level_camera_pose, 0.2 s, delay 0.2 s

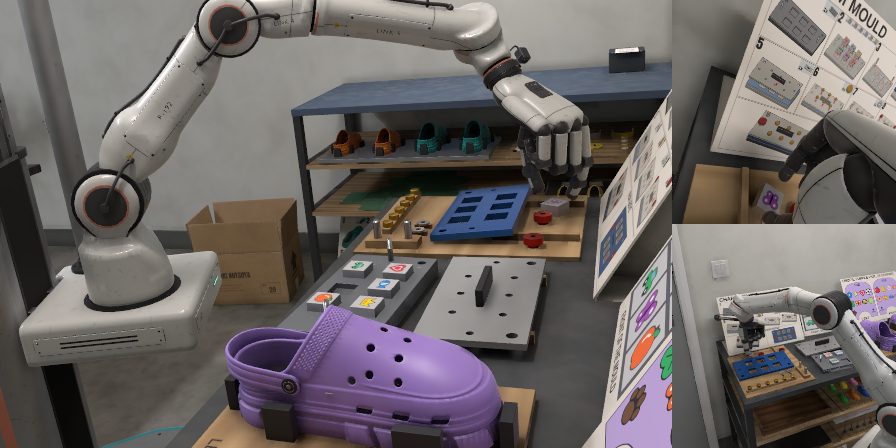R 330 367 1186, 0 100 1, 66 1 -75, 24, tips 21 35 176, 22 99 178, 9 61 105, -14 57 94, -30 56 85. Base. Camera 1224, -4 31 95, 99 11 0
R583592547500600501566501425024t500500500i500500500m500500500r500500500l500500500 B500500500

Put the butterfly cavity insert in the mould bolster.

R583597547500600501566501425024i500499500r500500499
